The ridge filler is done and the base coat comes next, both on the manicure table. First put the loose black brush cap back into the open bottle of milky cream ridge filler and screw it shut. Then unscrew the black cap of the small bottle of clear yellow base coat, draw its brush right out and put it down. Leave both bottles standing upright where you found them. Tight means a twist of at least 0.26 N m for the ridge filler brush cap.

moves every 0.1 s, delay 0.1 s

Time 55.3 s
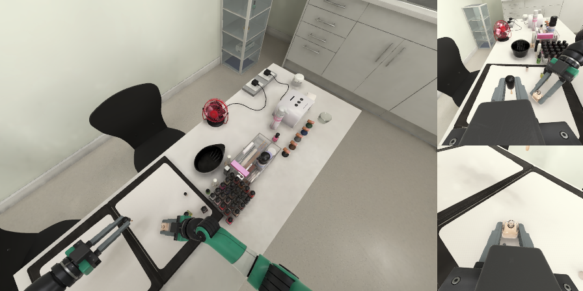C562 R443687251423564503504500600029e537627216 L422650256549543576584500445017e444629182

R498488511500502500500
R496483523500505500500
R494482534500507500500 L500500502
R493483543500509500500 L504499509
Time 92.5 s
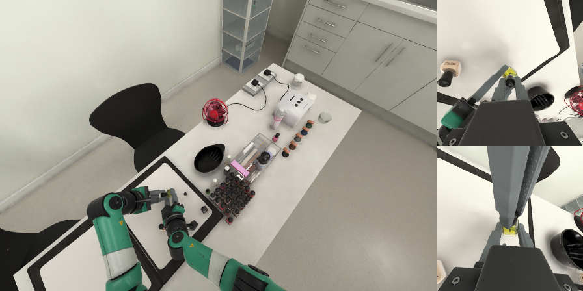C562 R446682284462559572563459567029e519616218 L444672280528591530467480592017e450621207

L499499500480431477500
L499499500479431478500
L500499500479431477500
L500500500479432478500
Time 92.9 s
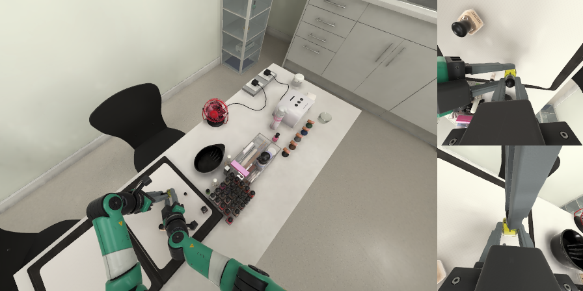C562 R446682284462558572563459567029e519616218 L444671280528591530411513543017e450621207

L500500500480432478500
L500500500480432478500
L499499500479431478500
L500499499479431478500
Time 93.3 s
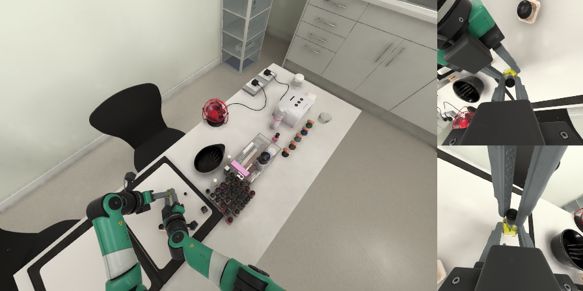C562 R446682284462558572563459567029e519617218 L444671280528591530414538466017e450621207

L500499499479431478500
L500499500479431478500
L500500500479431478500
L500499500479431477500
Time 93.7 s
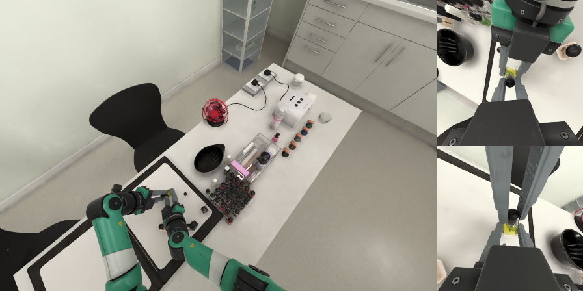C562 R446682284461558572563460567029e519617218 L444671280528591530474537411017e450622207

L500499500479432478500
L500499499479432478500
L500499499479432478500
L500499500479431477500
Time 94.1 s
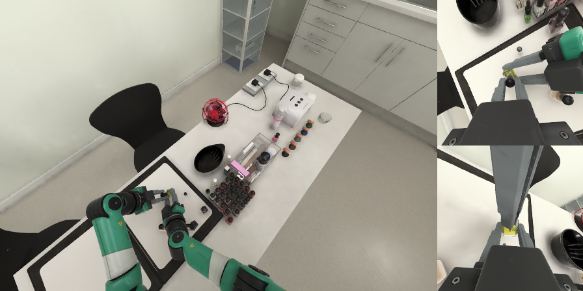C562 R446682284462558571563460567029e519617218 L444671280528591530551513415017e450622207

L500499500479431477500
L500499500479431477500
L500499500480435479512
L500499500486453484500
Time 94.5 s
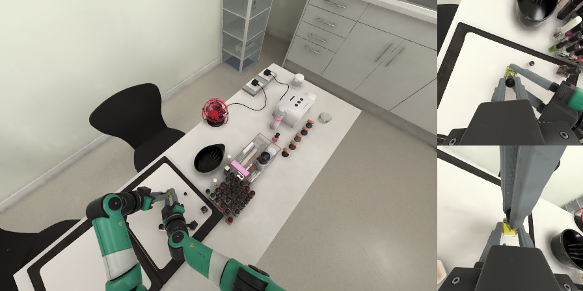C562 R446682284462559571563460567029e519617218 L444671280528591530595480475017e450622207

L500499500492474491500
hold
L499500500500501500500
L500500500506521507500
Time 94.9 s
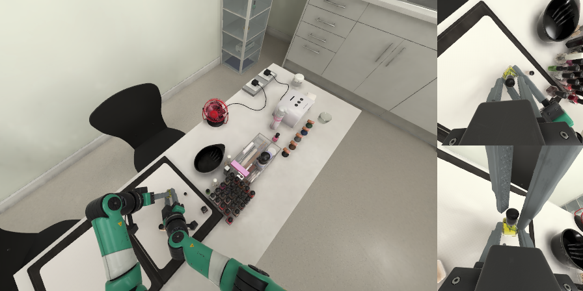C562 R446682284462559571563460567029e519616218 L444671280528591530595468508029e450622207

L500501500513542514500
L500500500518559519500
L500500500520566521500
L500500500521568522500
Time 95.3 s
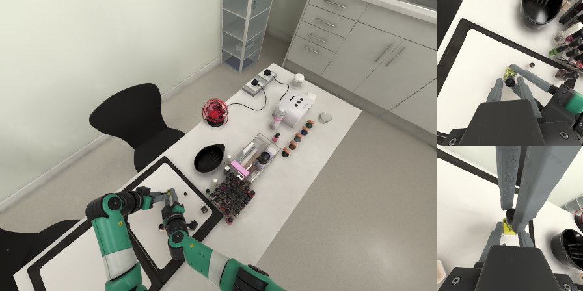C562 R446682284462559571563460567029e519616218 L444671280528591530592484463029e450621207

L500500500521568523500
L500500500521568523500
L500500500521568523500
L500500500521569522500
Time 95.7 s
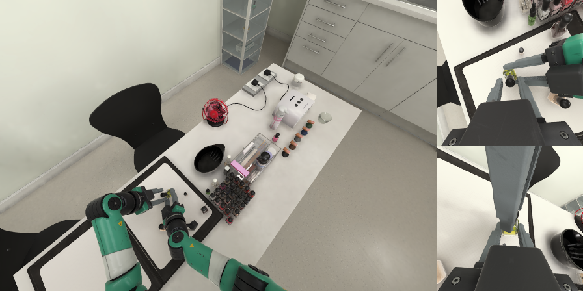C562 R446682284462559571563460567029e519616218 L444671280528591530540517410029e450622207

L500500500521569522500
L500500500521569522500
L500500500521568522500
L500500500521568522500
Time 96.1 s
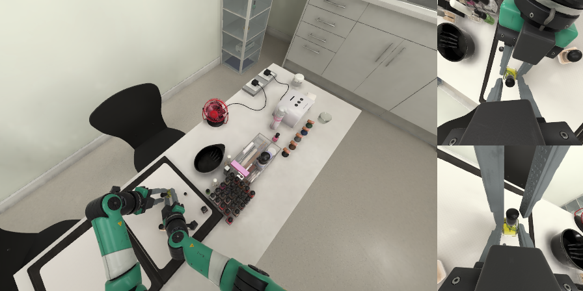C562 R446682284462559571563460567029e519616218 L444671280528591530462539416029e450621207

L500500500520565521500
L500500500515547516500
L500500500508527509500
hold
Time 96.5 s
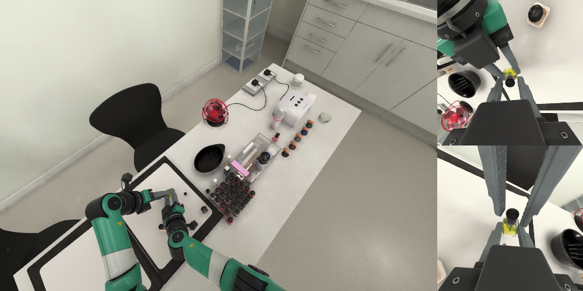C562 R446682284462559571563460567029e519616218 L444671280528591530413537467029e450621207

L500500500501502501471
L500500500500500500500
hold
hold
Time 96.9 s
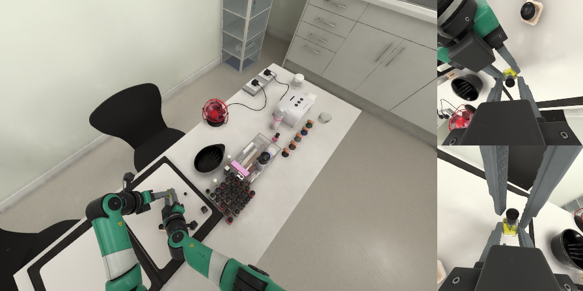C562 R446682284462559571563460567029e519616218 L444671280528591530411536472022e450622207

hold
hold
L500500500499497499500
L500500500494479493500
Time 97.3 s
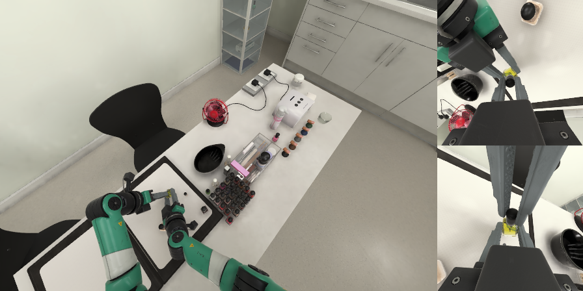C562 R446682284462559571563460567029e519616218 L444671280528591530411536471017e450621207

L500500500487458486500
L500500500482441481500
L500500500480434478500
L500500500480432478500
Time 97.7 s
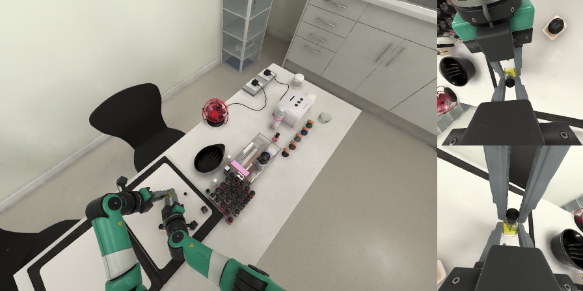C562 R446682284462559571563459567029e519616218 L444671280528591530439541432017e450621207

L500500500479432478500
L500500500479431478500
L499500500479431478500
L499499500479431478500
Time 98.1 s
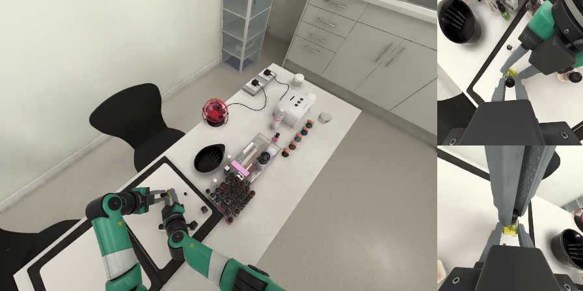C562 R446682284462559572563459567029e519616218 L444671280528591530513527405017e450621207

L499500500479431477500
L499499499479432477500
L499499499479432478500
L499498499479432478500
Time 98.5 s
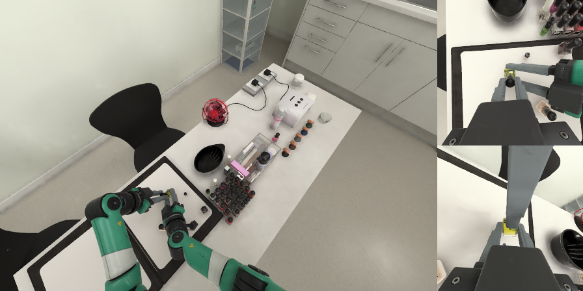C562 R446682284462559572562459567029e519616218 L444671280528591530580495440017e450621207

L500497499480435479500
L499496499486452485500
L499496499492473491500
L499497499
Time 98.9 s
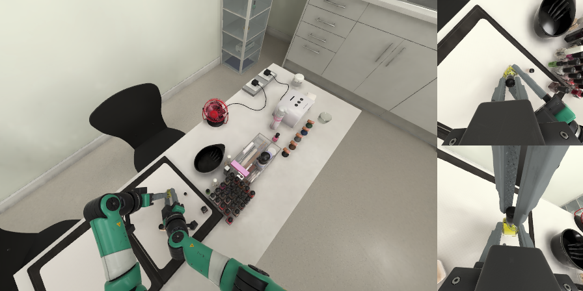C562 R446682284462559571563460567029e519616218 L443670279528591530595470504017e450622207

hold
hold
hold
hold
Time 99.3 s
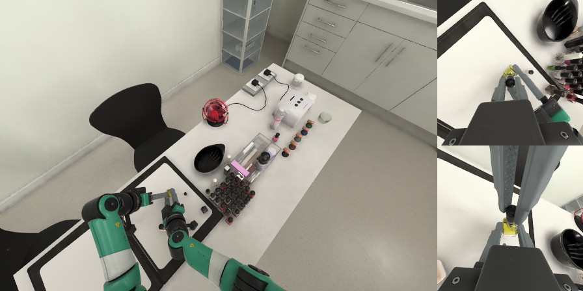C562 R446682284462559571563460567029e519616218 L443669279528591530594468509017e450622207

hold
hold
hold
hold
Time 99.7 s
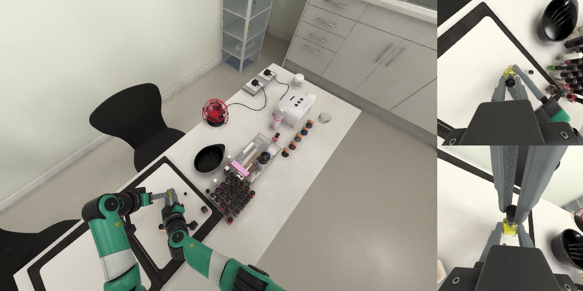C562 R446682284462559571563460567029e519616218 L443669279528591530594468509017e450622207

hold
hold
hold
hold
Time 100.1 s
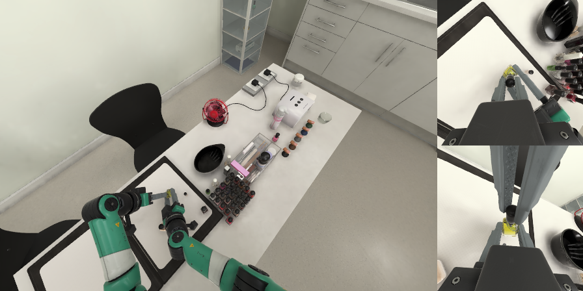C562 R446682284462559571563460567029e519616218 L443669279528591530594468508017e450622207

hold
L499497499
L498492497
L496486495
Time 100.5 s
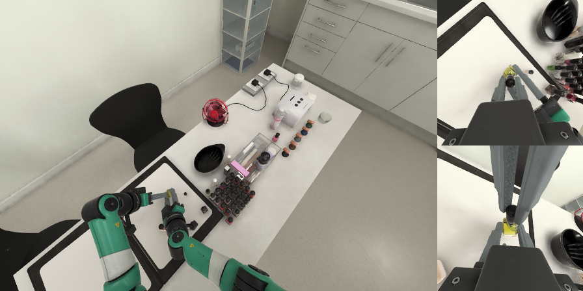C562 R446682284462559571563460567029e519616218 L443669279528591530594468508017e450622207

L494482494
L493479493
L492479492501502501500
L486482487508515504500
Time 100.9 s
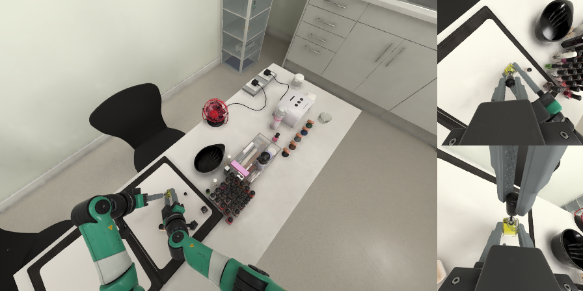C562 R446682284462559571563460567029e519616218 L441663277528591530594468509017e449621207

L480488481516530509500
R501500499497500502500 L477498477524542513500
R502500498494500505500 L479506477528547517500
R506500496490499509500 L483512478530548520500
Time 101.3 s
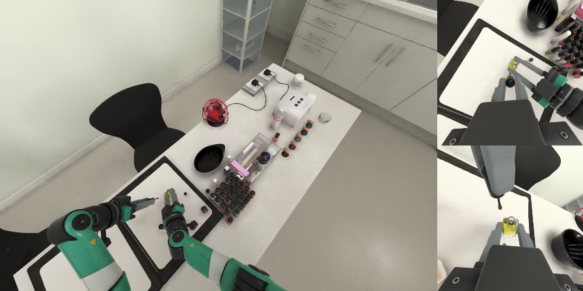C562 R446682284461559571563461567029e519617218 L435660271530588537594479474017e447623202

R510500492487498512500 L486514479530547522500
R517500485485497514500 L488514479531546524500
R522501478485497514500 L491513480531544526500
R526502473487496512500 L493513480532542528500
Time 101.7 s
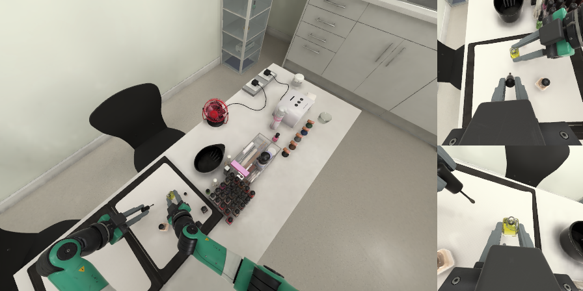C562 R450682281452563561566480573029e528623216 L430664264533580550568517429017e448628192

R528503471490496510500 L494512481532540530500
R528504470492495508500 L494511481532538531500
R527505470494496506500 L495510482531536533500
R525507472496496504500 L496509483531534535500
